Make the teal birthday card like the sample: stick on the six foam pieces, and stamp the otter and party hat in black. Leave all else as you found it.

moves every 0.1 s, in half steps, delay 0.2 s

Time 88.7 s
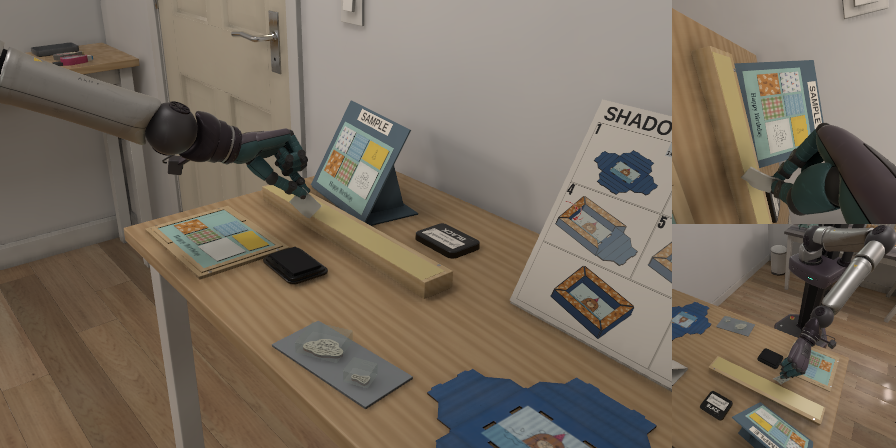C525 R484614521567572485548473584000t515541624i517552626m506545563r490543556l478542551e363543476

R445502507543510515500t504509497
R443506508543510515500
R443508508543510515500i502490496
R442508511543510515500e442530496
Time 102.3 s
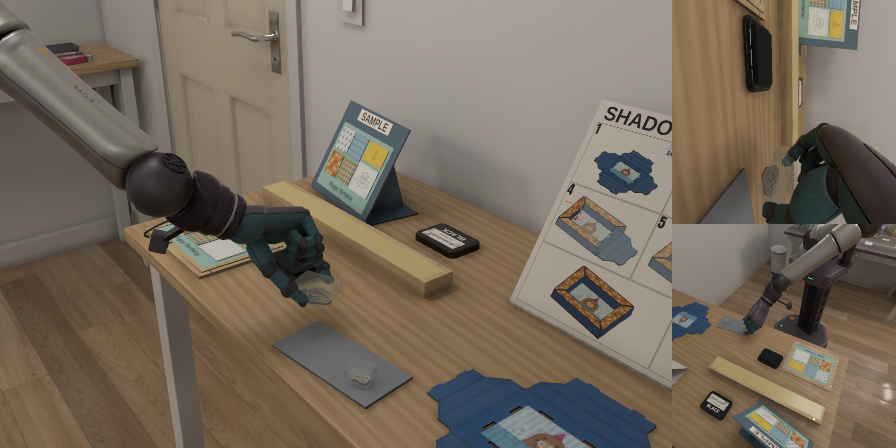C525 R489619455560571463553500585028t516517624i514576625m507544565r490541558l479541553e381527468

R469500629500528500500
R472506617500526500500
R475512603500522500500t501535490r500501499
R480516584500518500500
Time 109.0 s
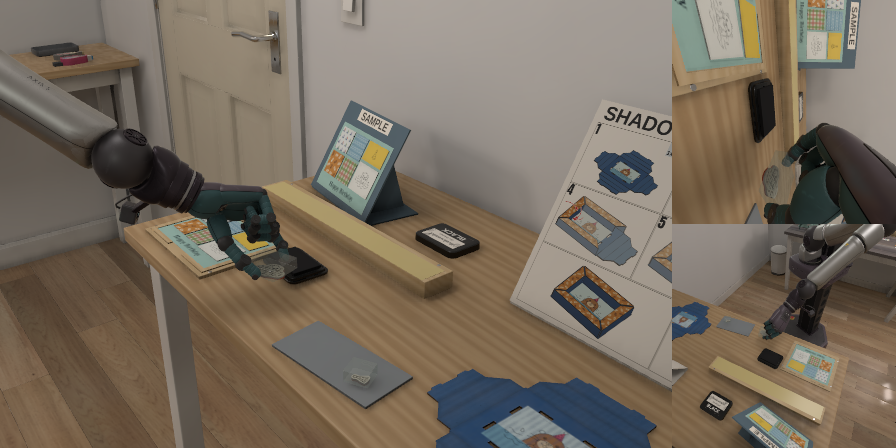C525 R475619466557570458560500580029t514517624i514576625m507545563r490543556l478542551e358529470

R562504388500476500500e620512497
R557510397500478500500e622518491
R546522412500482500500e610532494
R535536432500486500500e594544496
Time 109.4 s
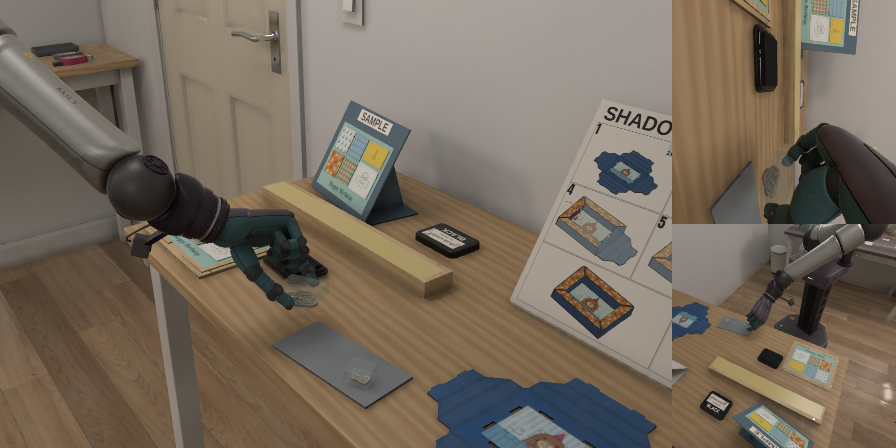C525 R486619448562570466548500588029t514517624i514576625m507545563r490543556l478542551e376530470

R521544457e566550503
R512544476502496499500e542548507
R504534490502498499500e523538508
R500524496
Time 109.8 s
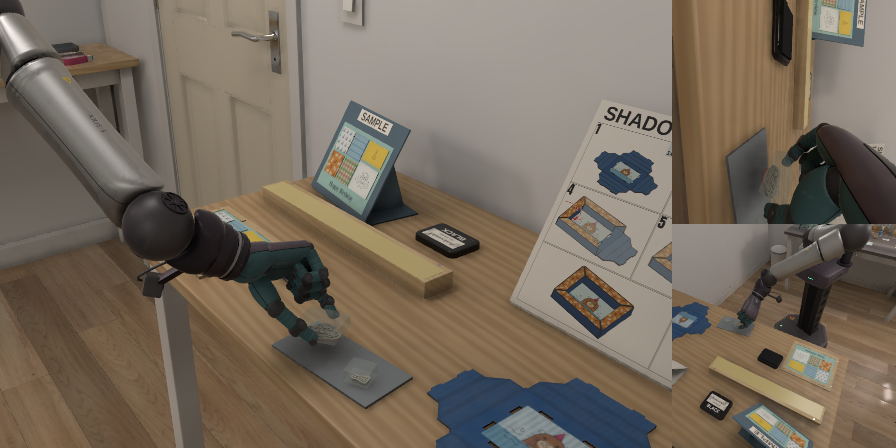C525 R492625437565570470541501591029t514517624i514576625m507545563r490543556l478542551e392535470

hold
R499506498
hold
hold
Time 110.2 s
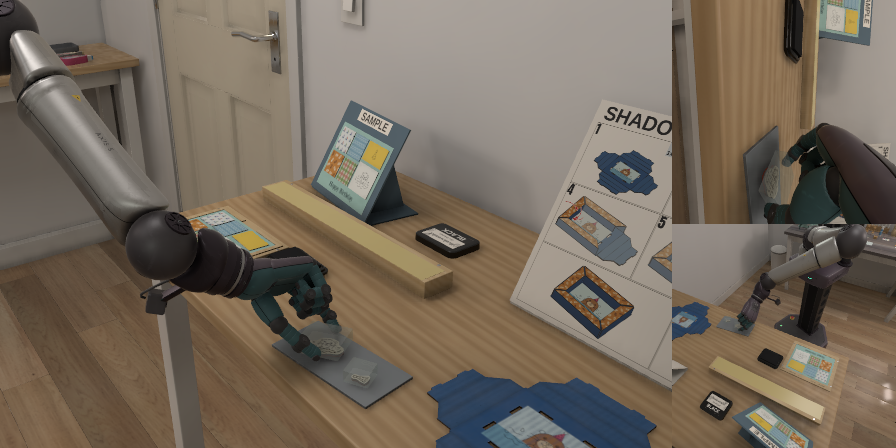C525 R493629437565570471541500591029t514517624i514576625m507545563r490543556l478542551e395540471

hold
Rt502528493i504474494
Rt501510499i502491499
Rt500499500i500501500
Rt500497500i500503500
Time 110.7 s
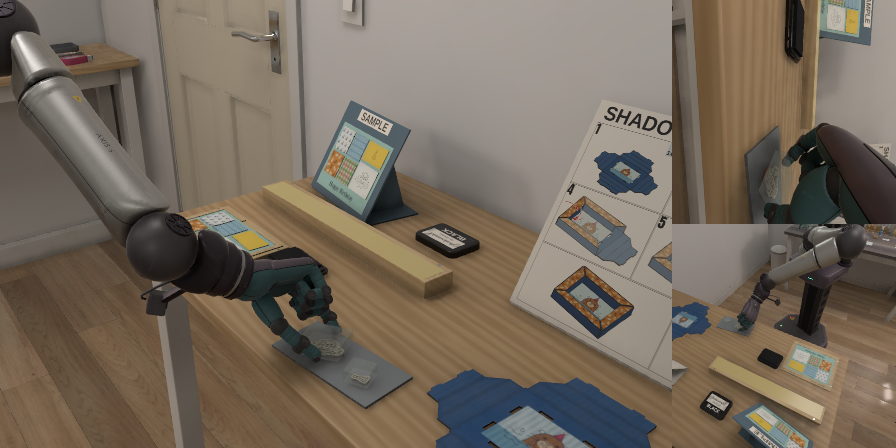C525 R493629437565570471541500591029t514517624i514576625m507545563r490543556l478542551e395541471

Rt500495500i499505500
Rt501488500i500512500m500499505r500498503l500499504
Rt501491500i501509500m500499506r500497504l500499503
Rt501495500i501504500m500500506r500498507l501498506
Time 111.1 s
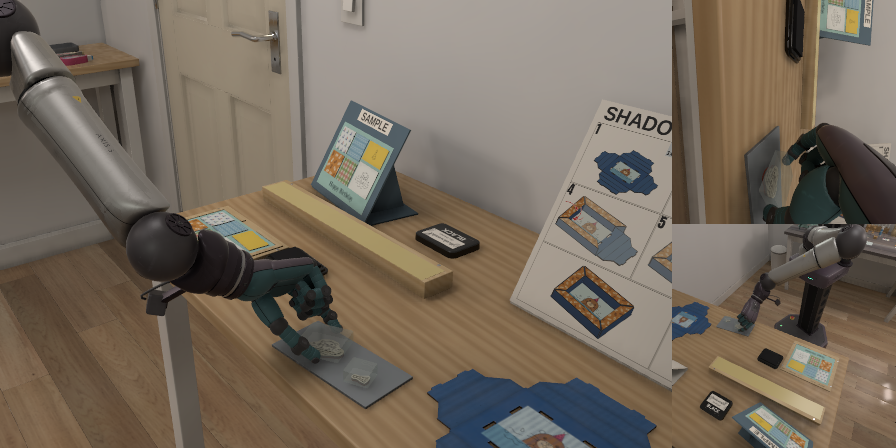C525 R493629437565570471541500591034t514513624i514580625m507545563r490543556l478542551e395541471

R497496499t501501500i501499500m500500506l500500503
R494484500m500500505r500499503l500500503
R490468502m500499504r500500502l500500502
R483454505r500500502
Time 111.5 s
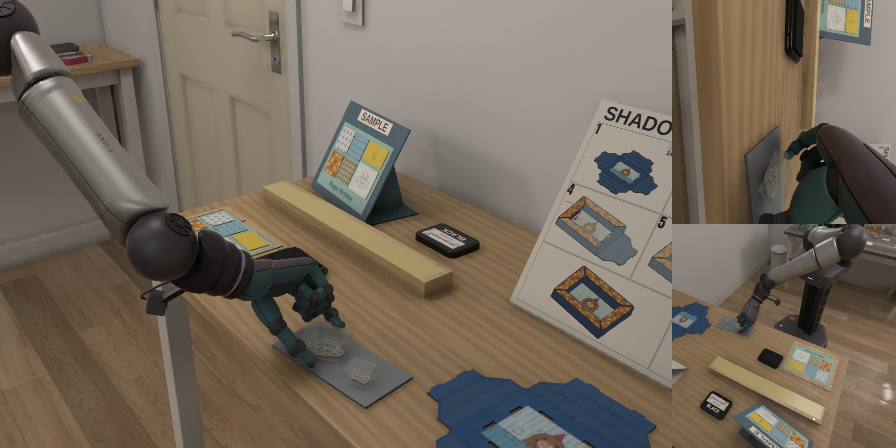C525 R493629437565570471541500591046t515505624i514588625m507544570r490540563l478540556e395541471

R479450506m500500501r500500502
R483462505r500500502l500500501
hold
hold
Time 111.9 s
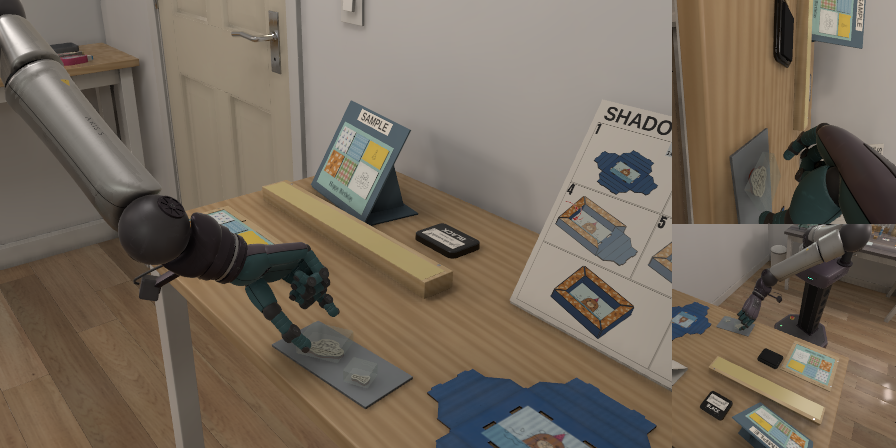C525 R491624437565570471541500591044t515507624i515587625m507543574r490540565l478540558e391535470

Rl501499501
hold
hold
R504494494505500511500t499511500i500489500
R510490487509500522500t500507500i501492500r500500499l500500499e540452460
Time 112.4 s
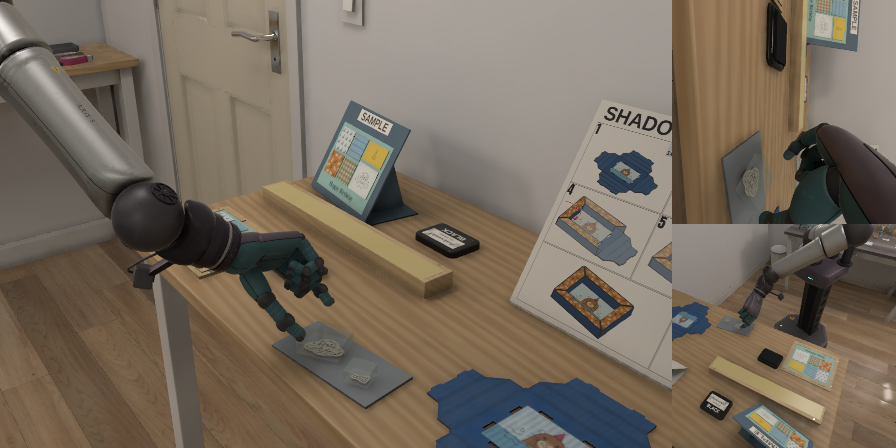C525 R490621438565570471541500591044t515507624i515587625m506544574r490540566l479539560e389532469

R518484480515500533500t500502500i500497500r499500500l500501500
R522482476518500540500t500502500i500497500l500501500
R524480475520502544500l500500501
R527480472521502546500
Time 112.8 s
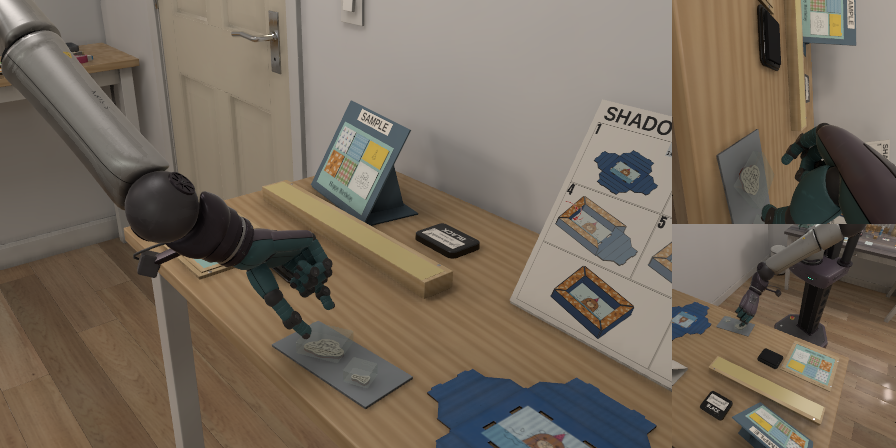C525 R491620437556579475541500591034t515513625i515580625m506544574r490540566l479539559e394526464

R527484472521502546500t500503500i500496500r501500500l500499500e574476433
R527488470521500547500t501515497i501484497m500500498r501500498l500500498e576496443
R525492470521500547500t500502500i500500499m500500501r501500500l501500500e577512451
R525496470521502547500i500504500m500500501
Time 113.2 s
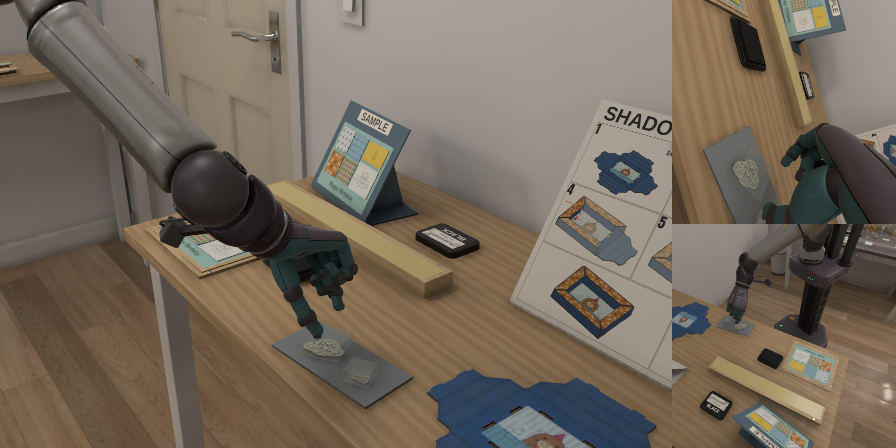C525 R495618434537592483541500591030t515515625i515576625m506544574r490540566l478539560e407517451

R525498470521502547500r500500501
R525498470521502546500
R525498470523502545500
R525498470523502545500
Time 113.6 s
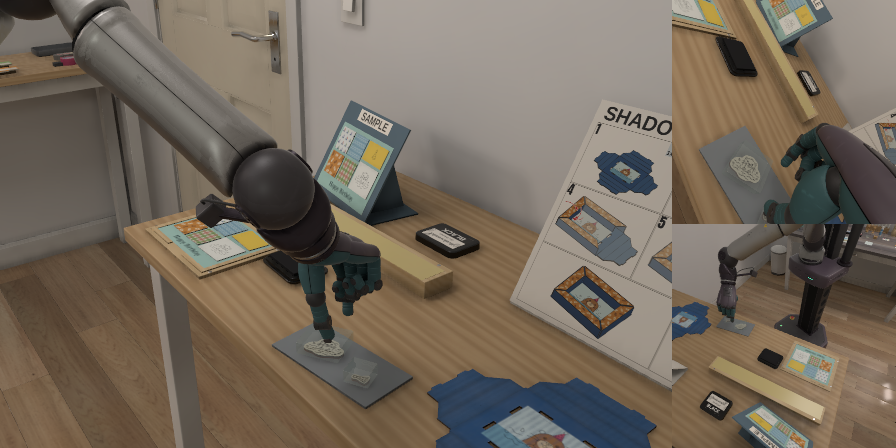C525 R498618429508600496542500591027t515518625i515576625m507544574r491540566l479539560e419520443

R525500470523502547500
R525500472523502547500
R525502472523502545500
R525502472523500545500
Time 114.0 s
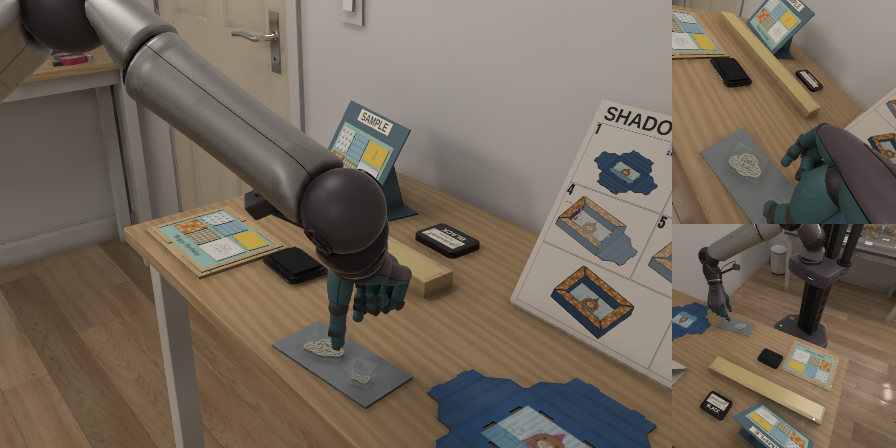C525 R502618425482598508543500590028t515518625i515576625m507544574r490540566l479539560e432526433

R525506472523500545500
R525512472523502545500
R522516474521502541500
R519518477520502537500
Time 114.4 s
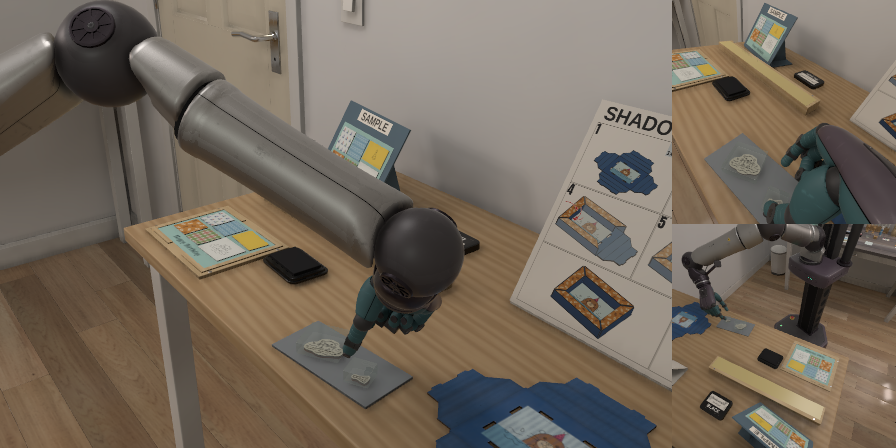C525 R505618422458588520543500590028t515517625i515576625m507544574r490540566l479539560e444537421

R516516481515502533500
R513512484512502525500
R507506491509500516500
R502502495
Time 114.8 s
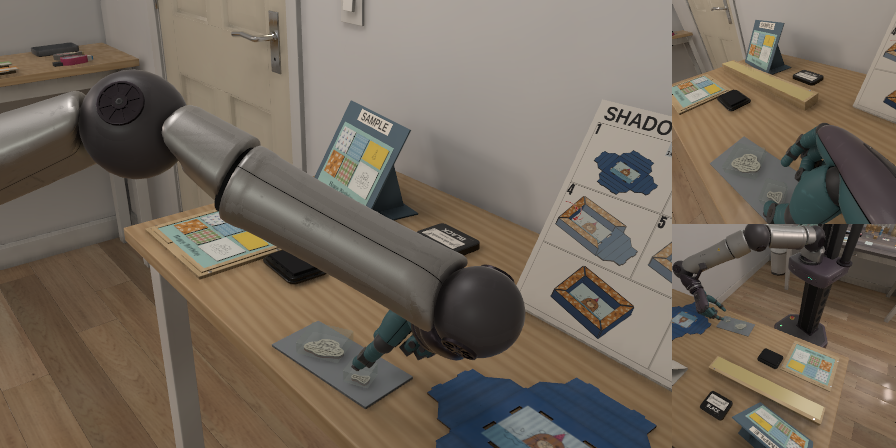C525 R508620419440575529544500590028t515517625i515576625m507544574r490540566l479539560e452550408

hold
hold
hold
hold
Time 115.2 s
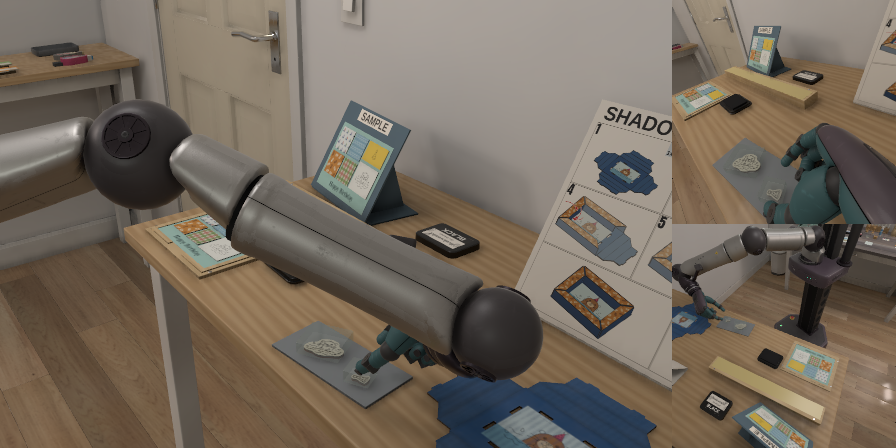C525 R509621418437571531544500590028t515517625i515576625m507544574r490540566l479539560e454556403

hold
hold
R496500502
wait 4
R491516504500502500500
R481532508
R480544508
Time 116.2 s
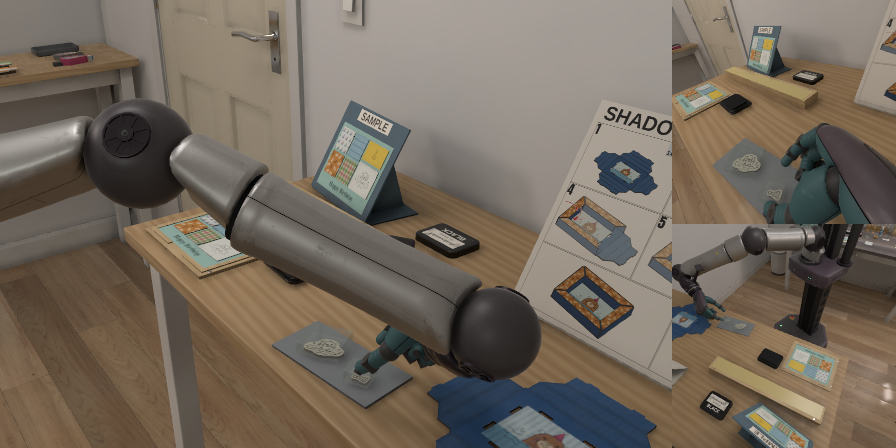C525 R509621418437571531544500590028t515517625i515576625m507544574r490540566l479539560e454556403

R481542508
R489528505
hold
hold
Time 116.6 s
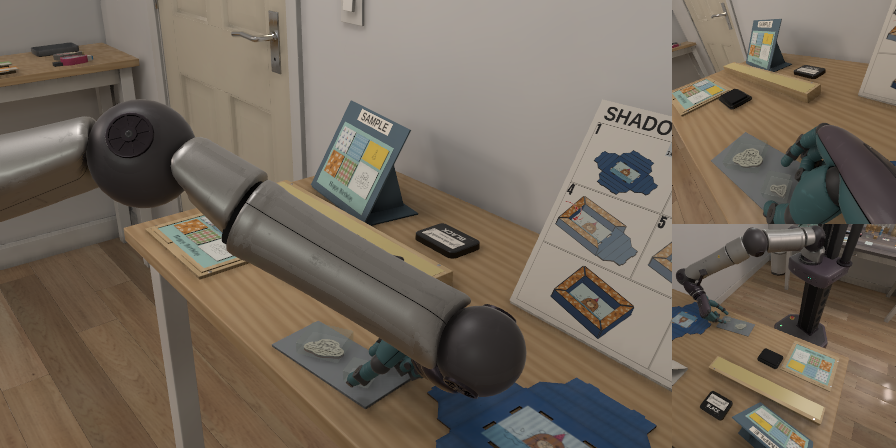C525 R506627419437571531545500590028t515517625i515576625m507544574r490540566l479539560e454557405

hold
hold
Rt500506500i500496500
hold
Rt500506500i500496500
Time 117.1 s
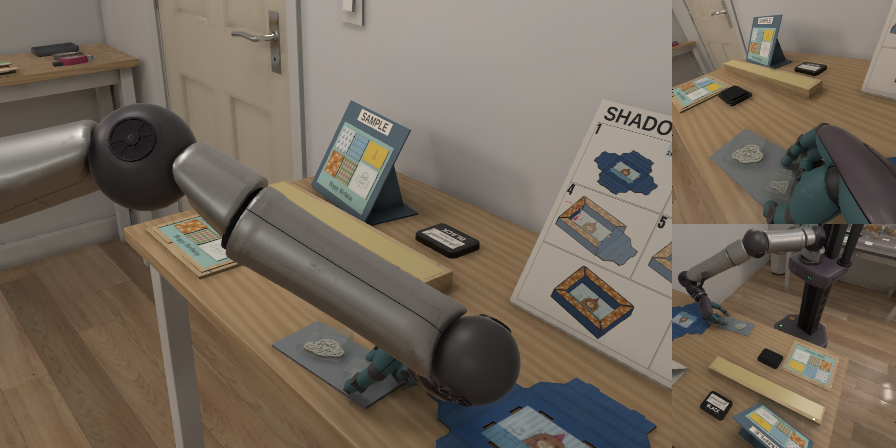C525 R506629420437571531545500590027t515518625i515576625m507544574r490540566l479539560e454557406

Rt500505500i500496500
Rt500505500i500496500
Rt500505500i500496500
Rt500505500i500496500
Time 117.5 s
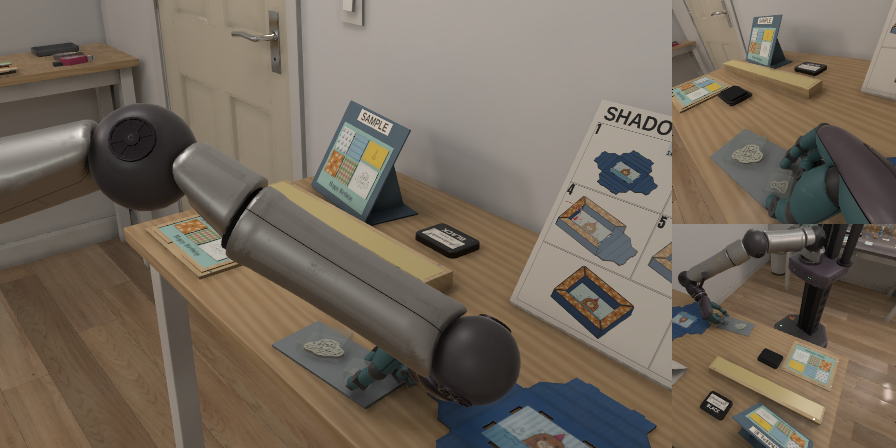C525 R506629420437571531545500590019t515524625i515572625m507544574r490540566l479539560e454557406

Rt501506498i501495499
Rt501518494i502483495m500500497r500500497l500500498
Rt503529488i504472489l500500497
R496486502500502500500t504532487i505469487m500500497
R496464506500504500500i506468487m500500497r500500497l501500497
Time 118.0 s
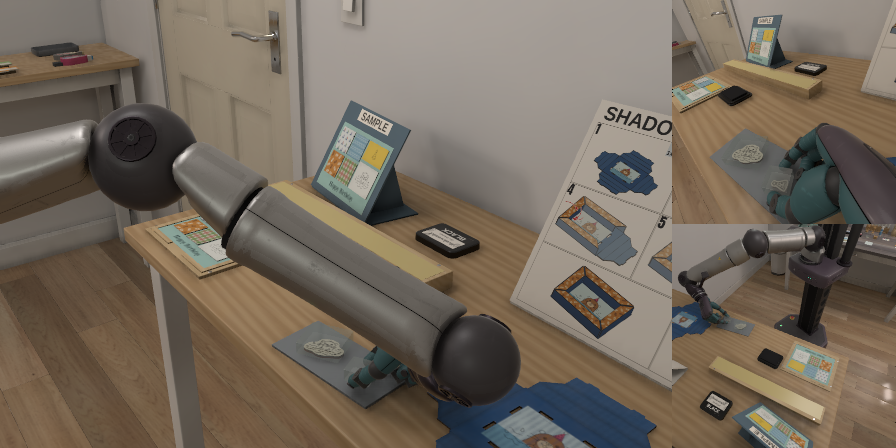C525 R506629420437571531545500590013t515528624i515569625m507544574r490540566l479539559e454557406

R489446526500514500500m500500497
R477444559500526500500t503531487m500500497r500500497l501501498
R465456590500538500500m500500497r499500497l500500498
R456470609500546500500
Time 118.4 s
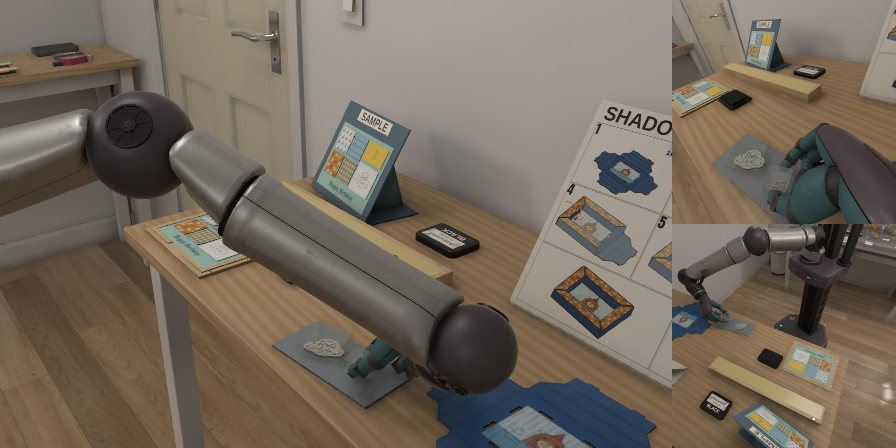C525 R505625421438571533547500588012t515529624i515568625m507544570r491540562l479539556e453553407

R454484614500548500500m500500497r500500497l500500498
R452492615500550500500
R452496615500550500500m500500497r500501498l500501498e423430586
R454498614500550500500e417436582
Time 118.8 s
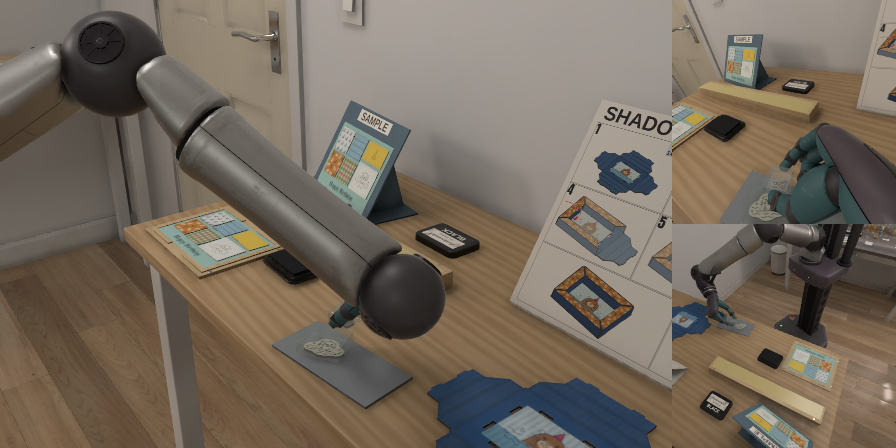C525 R500619437447571547566500575012t515530624i515568625m507544566r490540559l479539553e444537422

R454498614500550500500e414442576
R454498614500550500500m500501499r500501499l500501499e409444569
R454498614500550500500e407448564
R454500614500550500500e406456560
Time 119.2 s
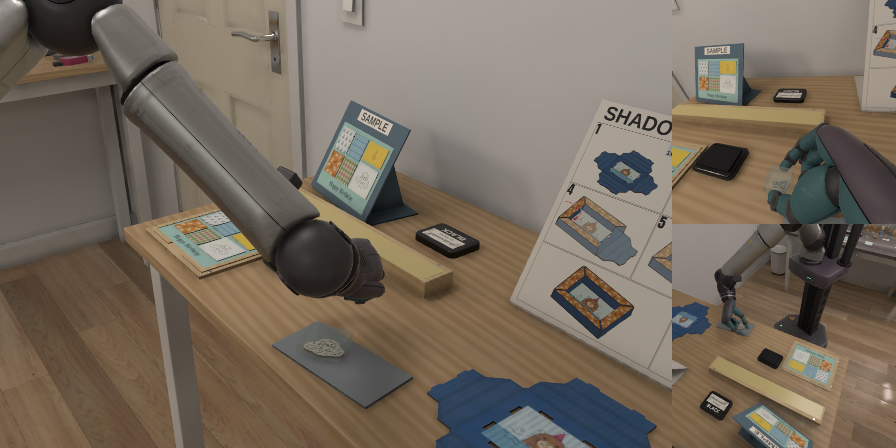C525 R493619457462571560584500554011t515530624i515568625m507544564r490540557l479540552e431526435

R455504607500546500500r499502499l500501500e409468557
R458510597500542500500e416482554
R464514582500536500500e427494549
R470516569500532500500e438502545
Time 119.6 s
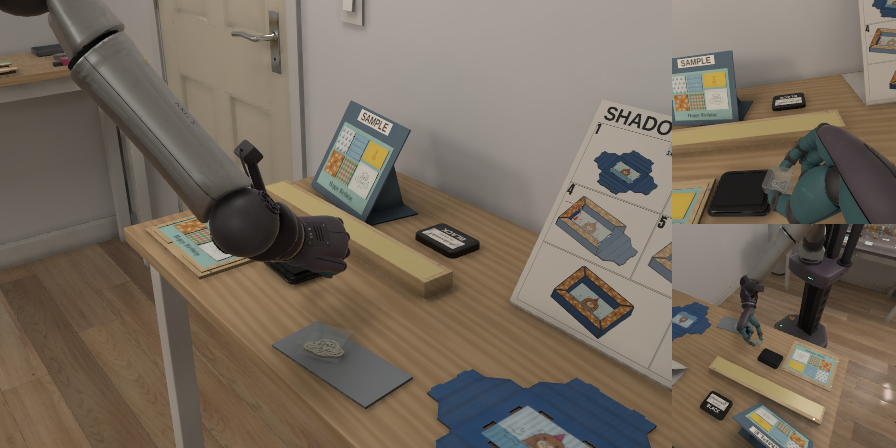C525 R487619476480571568596500528012t515530624i515568625m507545563r490542556l478541551e416518445

R478512548500522500500e456504535
R485508528
R496502510500506500500
hold
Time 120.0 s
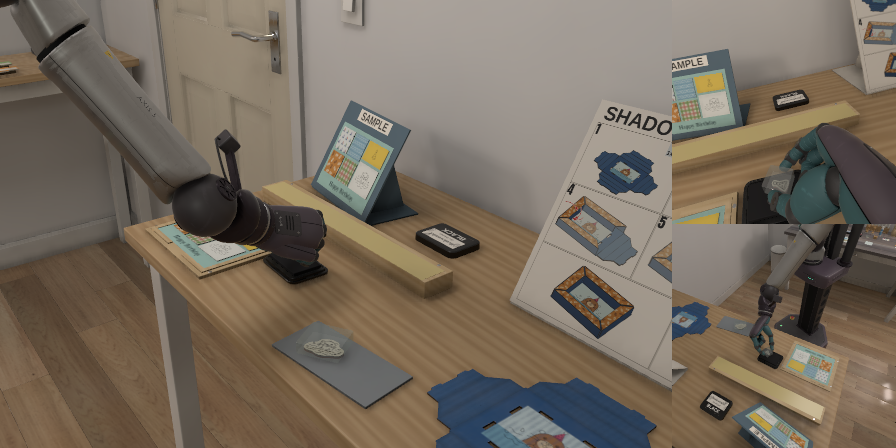C525 R483621488492571570599500511012t515530624i515568625m507545563r490543556l478542551e405518453

R499498498
hold
hold
hold
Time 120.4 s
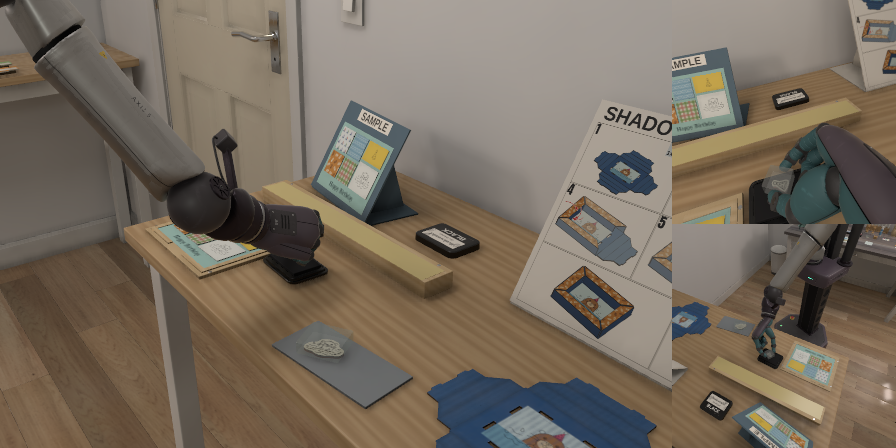C525 R482622490495571570600500507012t515530624i515568625m507545563r490543556l478542551e404518454

hold
R498496496
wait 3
R499506498
R500514500
R500520500t502531488
R499522498
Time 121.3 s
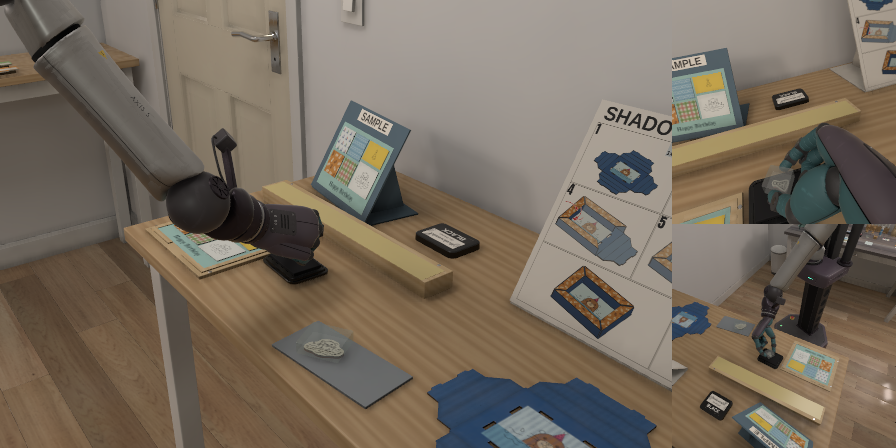C525 R482622490495571570600500507012t515530624i515568625m507545563r490543556l478542551e404518454

R497522499
R497520499
R497516499
R497516497
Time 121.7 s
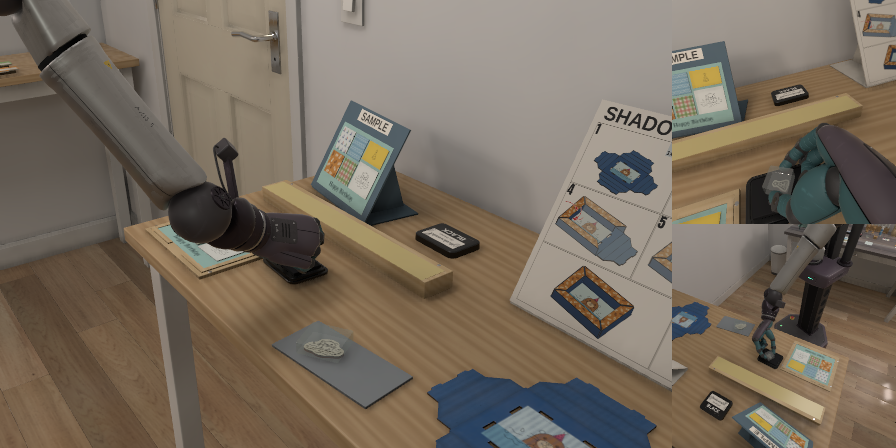C525 R482626490495571570600500507012t514529624i515568625m507545563r490543556l478542551e405521455

hold
hold
R497506499
R497494499
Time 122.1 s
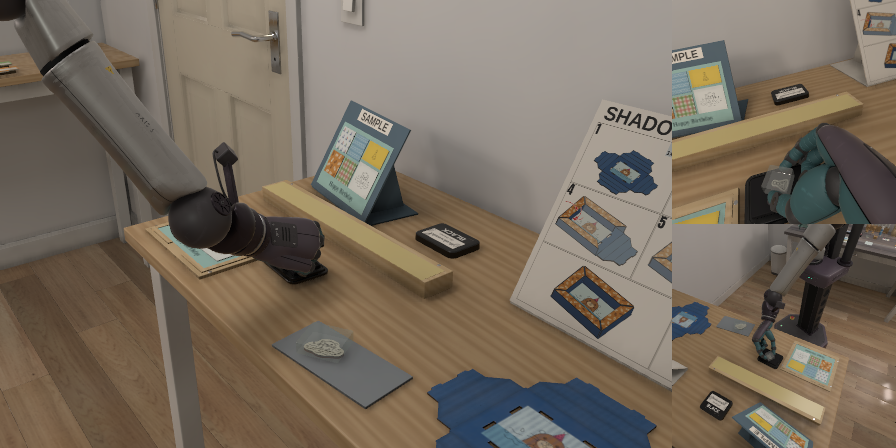C525 R482626490495570571600499507012t515529624i515567625m507545563r490543556l478542551e406522456

R496476506499506503500e479480496
R493460516499512503500
R495454535500526500500
R496462549499536498500
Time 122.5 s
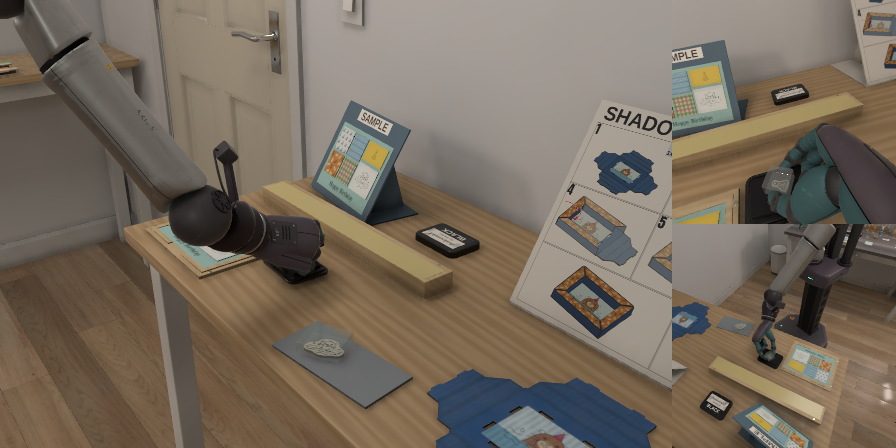C525 R482626490495571571600500507012t514529624i515567625m507545563r490543556l478542551e405521455

R496476558500546500500
R490486560500548500500
R481492555500550500500
R473496550500550500500
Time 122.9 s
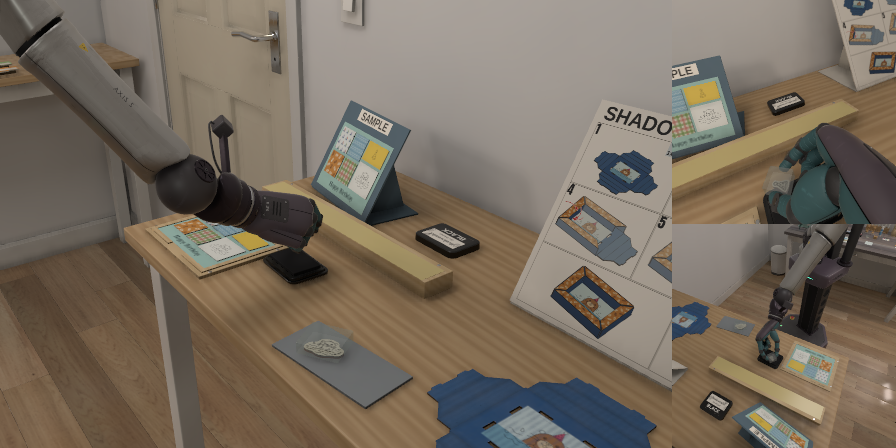C525 R482620496505571570600500493012t513529624i515567625m507545563r490543556l478542551e394518458

R466498544500552500500
R459498538500552500500
R453496534502550499500
R450496531502550499500e373612532
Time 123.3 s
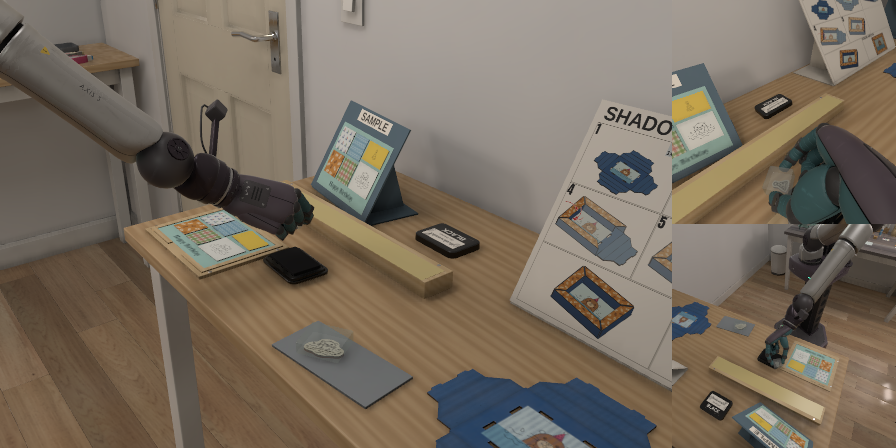C525 R480619505524571566594500466012t513529624i515567625m507545563r490543556l478542551e374526469

R445502525501548497500e387610520
R442510517499548498500t505532487
R441522509499544498500
R444530501499540498500
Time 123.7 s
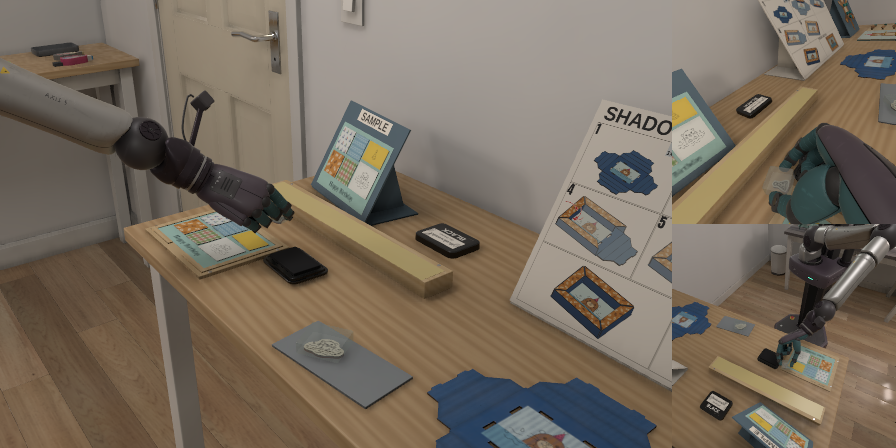C525 R473619511543571555578501438012t513529624i515567625m507545563r490543556l478542551e353543475

R452532498500532500500
R462528496500524500500
R475518497500516500500
hold
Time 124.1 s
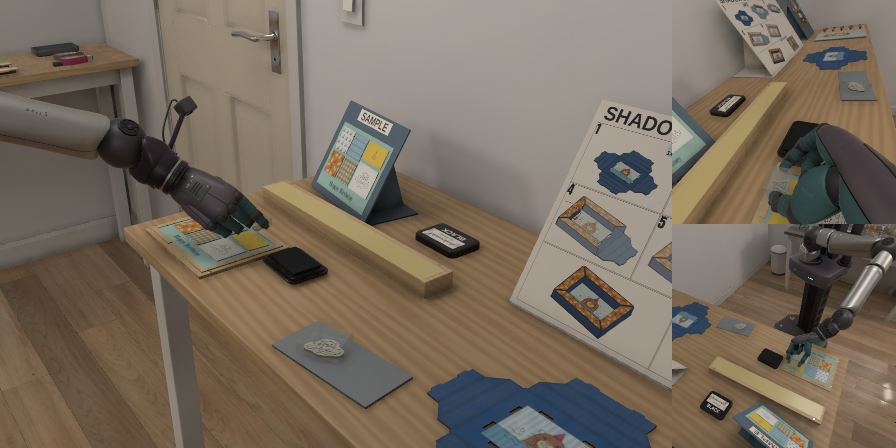C525 R464623512556571544562500421012t514529624i515567625m507545563r490543556l478542551e342557475

hold
hold
hold
hold
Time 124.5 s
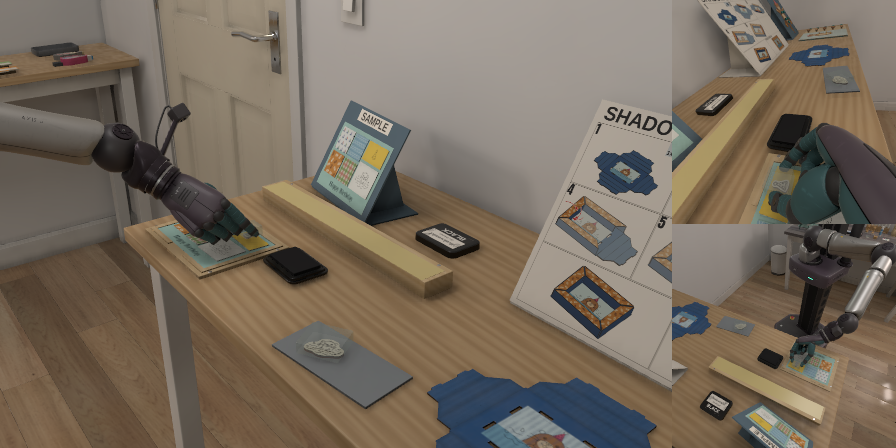C525 R461626512559571540556500417012t514529624i515567625m507545563r490543556l478542551e340561475

hold
R501500497
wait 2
R498504501500502500500
R498510501
R498514501
R498516501501502502500
R499514498
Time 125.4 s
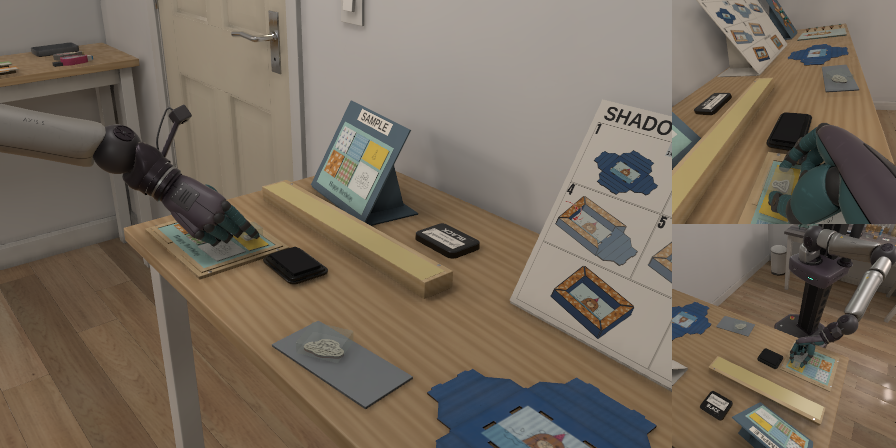C525 R461627512559571539556500417012t514529624i515567625m507545563r490543556l478542551e340561475

R499514498
R499514498500500500500
hold
hold
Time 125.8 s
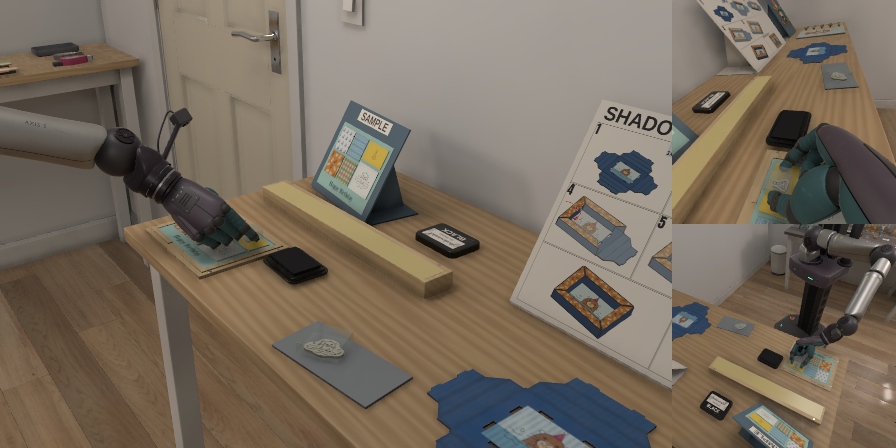C525 R461628512559571539555500416012t515529624i515567625m507545563r490543556l478542551e341562475

hold
R500502500
R501490497
R507468491501492502500
R517450478501482502500
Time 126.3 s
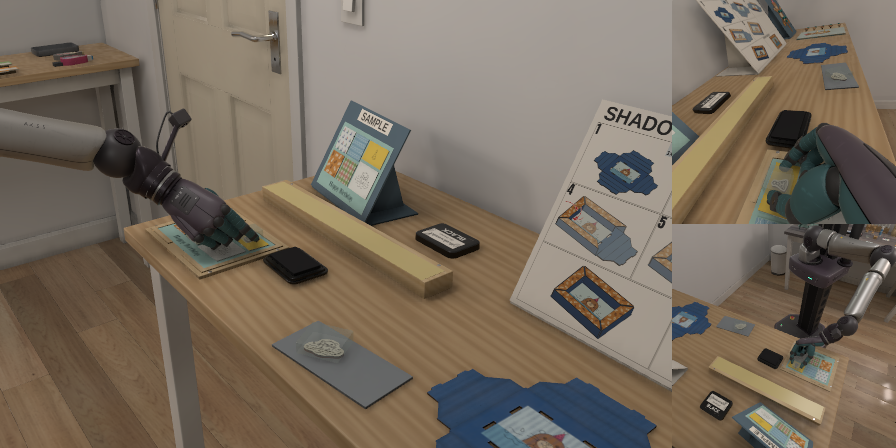C525 R461628512559570539555500417012t516529624i515567625m507545563r490543556l478542551e340563475

R542446450500464500500
R567462421500448500500
R590478397500434500500
R598484386500428500500e696322461
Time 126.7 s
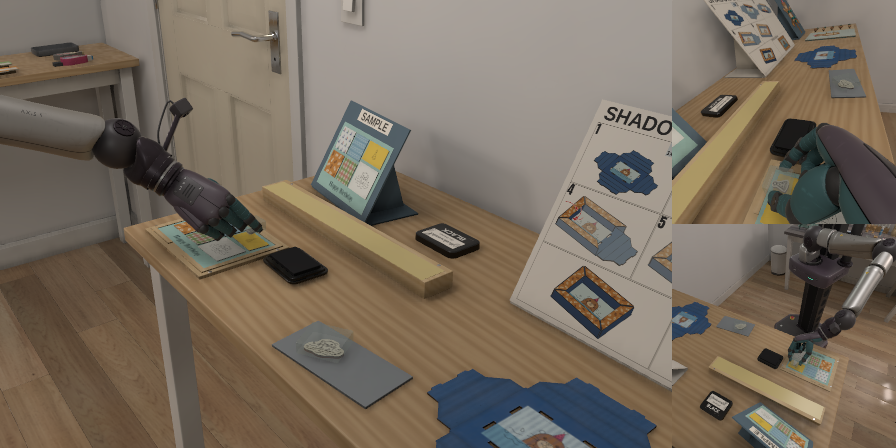C525 R463623511556571542560500420012t515529624i515567625m507545563r490543556l478542551e341555475

R591488385499424498500e733334435
R582490389502424499500e742368410
R572492391502422499500e733408394
R569494388503422501500e719446385
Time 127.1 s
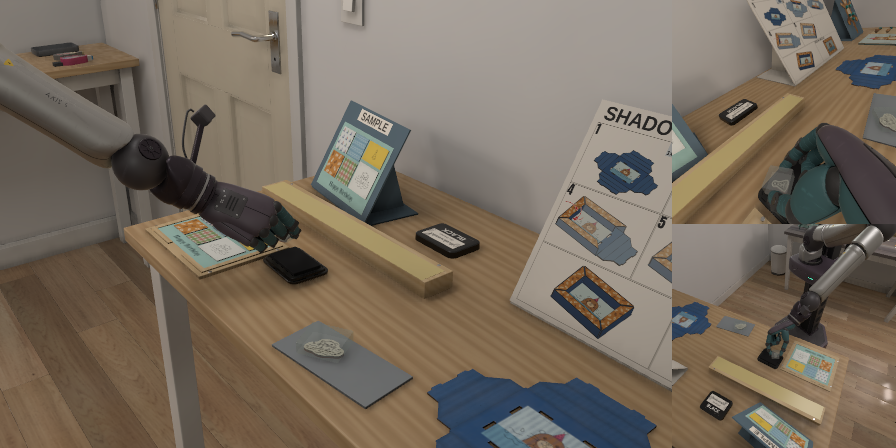C525 R477620495538572558584500445012t514529624i515567625m507545563r490543556l478542551e367529470

R565496383503422501500e698478382
R562498377503422501500e680504381
R559498374501420502500e662528389
R557498371501420502500e647552399
